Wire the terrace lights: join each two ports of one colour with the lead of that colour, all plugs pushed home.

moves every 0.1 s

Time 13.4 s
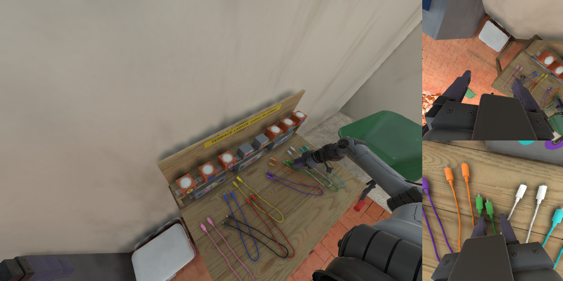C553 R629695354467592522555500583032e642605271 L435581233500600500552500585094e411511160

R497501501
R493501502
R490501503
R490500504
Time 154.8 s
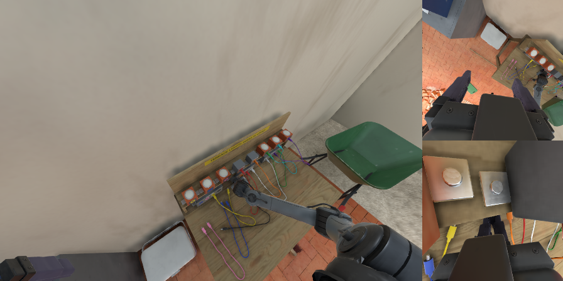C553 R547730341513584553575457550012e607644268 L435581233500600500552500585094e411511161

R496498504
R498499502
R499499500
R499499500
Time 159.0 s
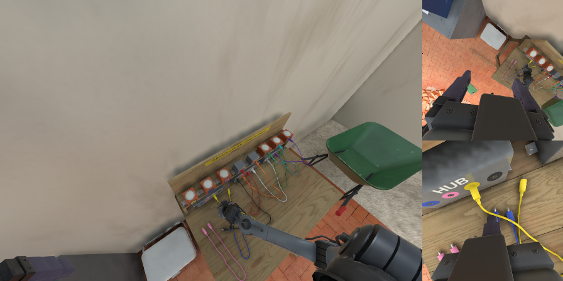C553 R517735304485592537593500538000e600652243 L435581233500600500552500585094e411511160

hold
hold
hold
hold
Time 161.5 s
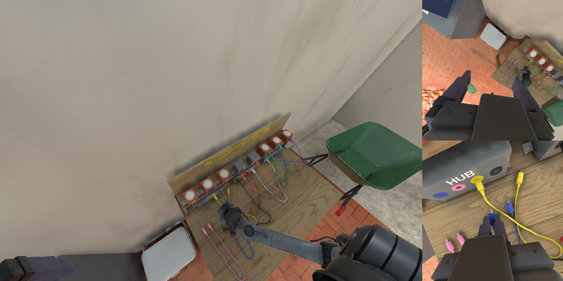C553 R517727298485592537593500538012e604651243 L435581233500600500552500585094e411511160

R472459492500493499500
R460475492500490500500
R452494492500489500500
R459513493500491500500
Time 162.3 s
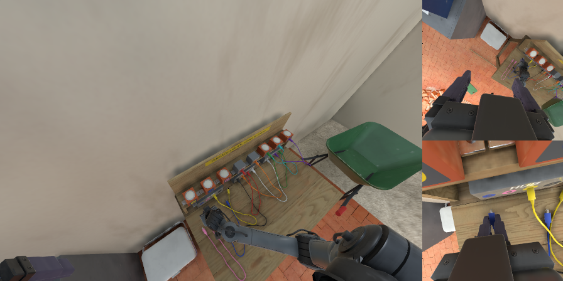C553 R493729295479592534584500555012e588656249 L435581233500600500552500585094e412511160

hold
hold
hold
R497500504
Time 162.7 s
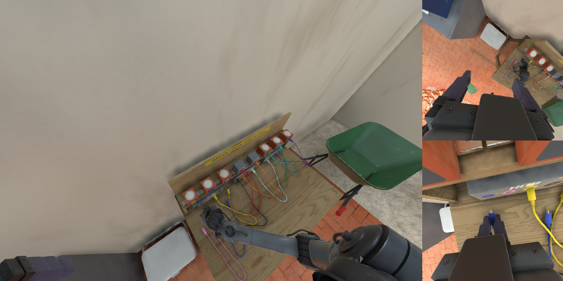C553 R493730295479592534584500554012e587656249 L435581233500600500552500585094e411511160

R494500508
R492499510
R493499509
R495500509
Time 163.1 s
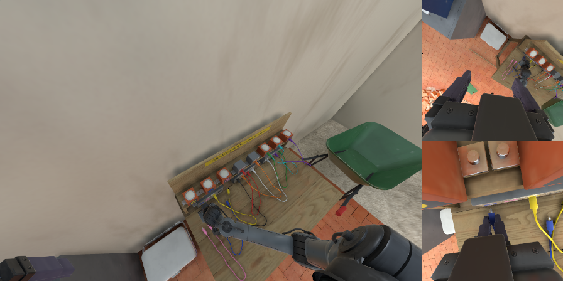C553 R490730299479592534584500554012e584657250 L435581233500600500552500585094e411511160

R495500509
R494498509
R494498508
R493497510500499501500
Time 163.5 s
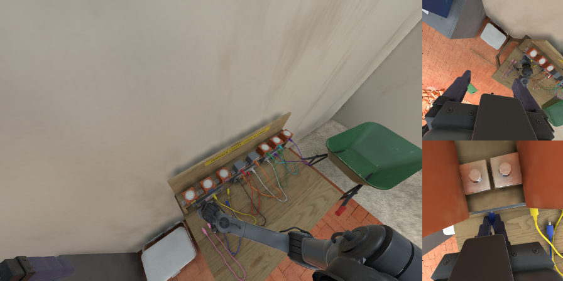C553 R489729302479592533584499555012e581657251 L435581233500600500552500585094e411511160

R491496512
R490496513
R491496513e495499508
hold
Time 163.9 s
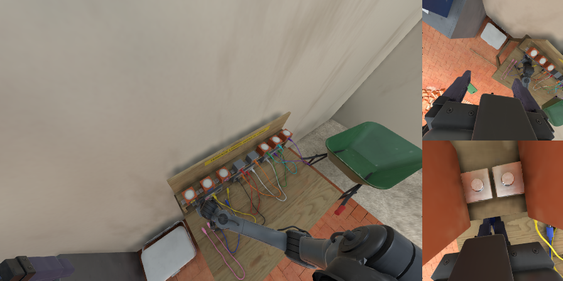C553 R488730303480593531583500555012e579657252 L435581233500600500552500585094e411511161

hold
R494497508
R497498504
R498499502
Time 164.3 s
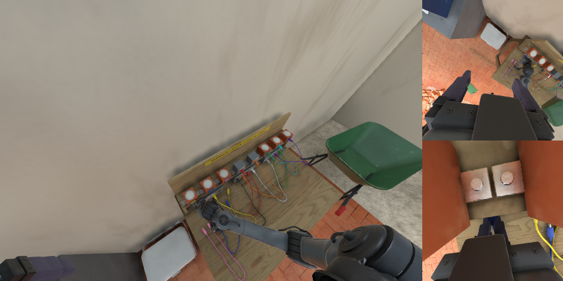C553 R488730303479592532583500555012e580657251 L435581233500600500552500585094e411511160

R499499500
R500499500
hold
hold
R500499500501500500513
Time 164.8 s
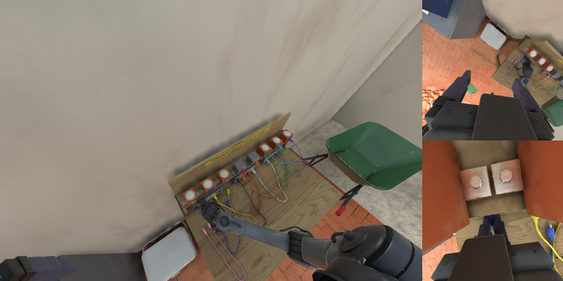C553 R488730303478592533583500555012e581657251 L435581233500600500552500585094e411511160

hold
hold
hold
hold
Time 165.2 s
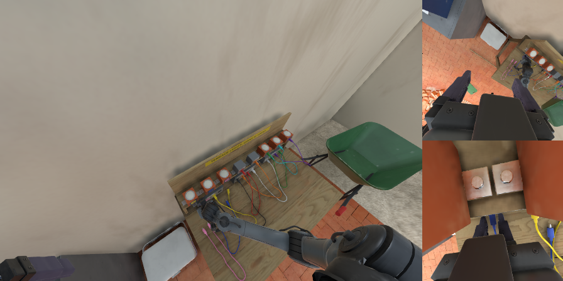C553 R488730303478592533583500555025e581657252 L435581233500600500552500585094e411511160

R500500499
R501496498
R503490495
R511486490499502500500
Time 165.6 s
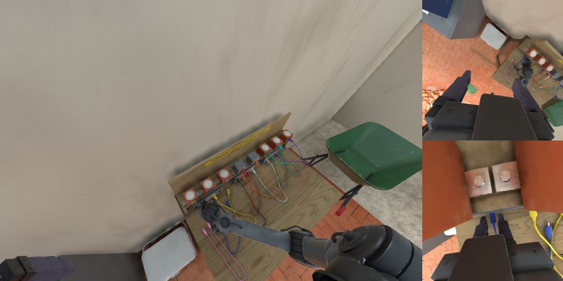C553 R489727302478592534583500555025e583657251 L435581233500600500552500585094e411511160

R522485484499505500500
R534489482500508500500
R542495483501511500500
R546499492500512500500
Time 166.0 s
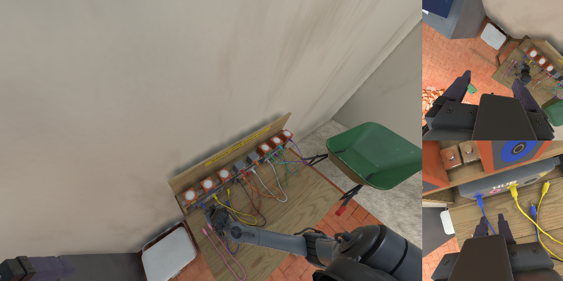C553 R500723295481592535588500547025e596654250 L435581233500600500552500585094e411511160

R547500506500513500500
R545499518500513499500
R542499527500512499500
R535499534500513500500
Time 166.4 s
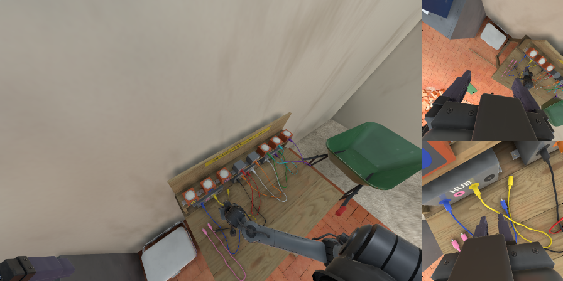C553 R522722301489592538596500527025e606649244 L435581233500600500552500585094e411511160

R527500540500513500500
R517500543500513500500
R507499543501512500500
R501499536501509500500
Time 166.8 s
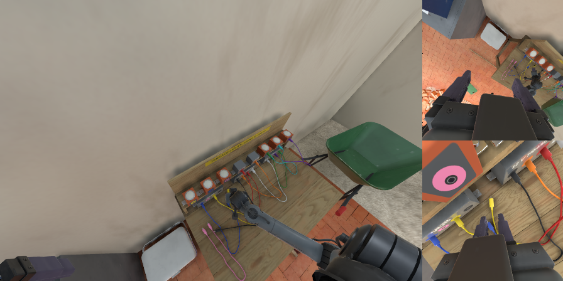C553 R531722319497592540600500508025e600652242 L435581233500600500552500585094e411511160

R499500525500506500500
R499500513
R500500505500501500500
R501500501
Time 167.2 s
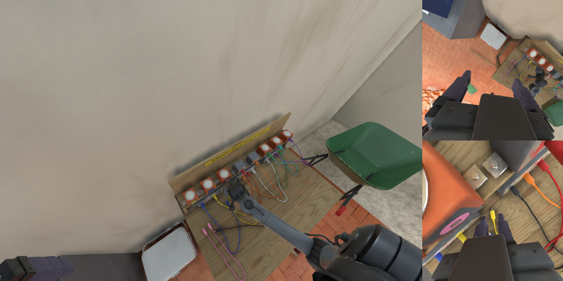C553 R530722326499592540600500502025e596654244 L435581233500600500552500585094e411511160

hold
hold
R500500500500500499514
hold
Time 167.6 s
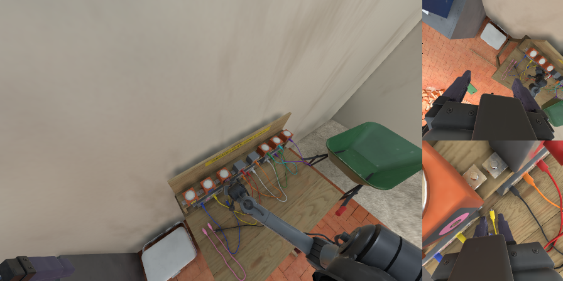C553 R530722326500592540600500502025e596654245 L435581233500600500552500585094e411511160

hold
hold
hold
hold
R500501500500499500500
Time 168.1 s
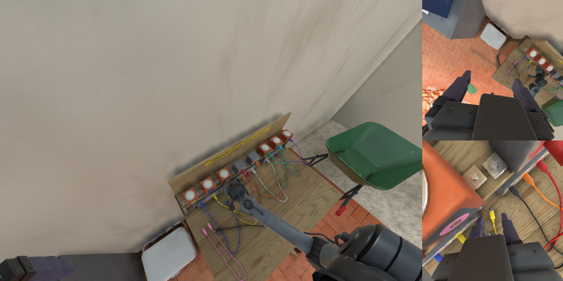C553 R530722326499592540600500502039e596654245 L435581233500600500552500585094e411511160

R499502500499496500500
R499503500498493500500e499501495
R499504500498489500500
R499505500497486499500
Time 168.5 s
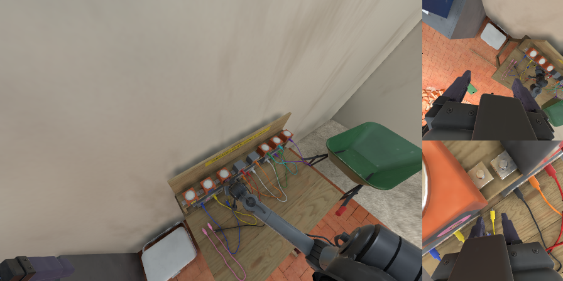C553 R530723327496593537599499513039e595654243 L435581233500600500552500585094e411511160

R498505500496485499500
R498505501497484500500
R499506500497484500500
R499510499496485499500
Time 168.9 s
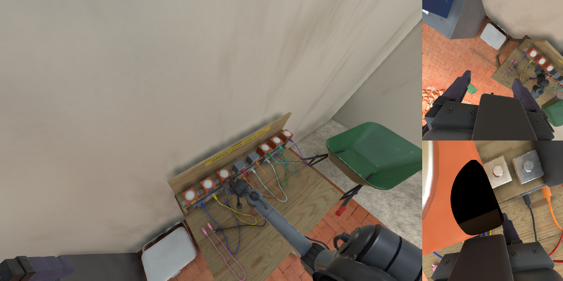C553 R529726326488595530592500539039e591655240 L435581233500600500552500585094e411511160

R498514500497486499500
R499520501498490500500
R500525500
R500524500
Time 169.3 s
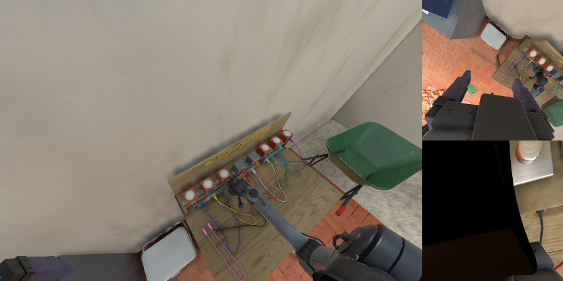C553 R529736327485596526587500549039e588656243 L435581233500600500552500585094e411511160

R500518500
R501511500500500499500
hold
R500501500500500500500
R500500500500500500461
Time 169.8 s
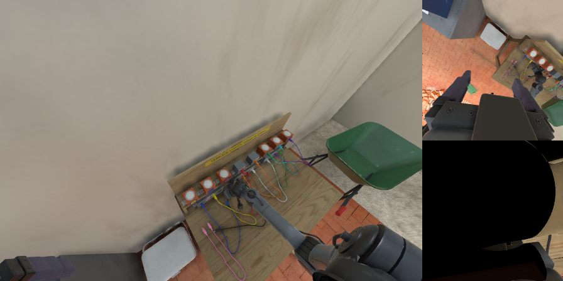C553 R529740327485596525587500550039e588656245 L435581233500600500552500585094e411511160

hold
hold
hold
hold
hold
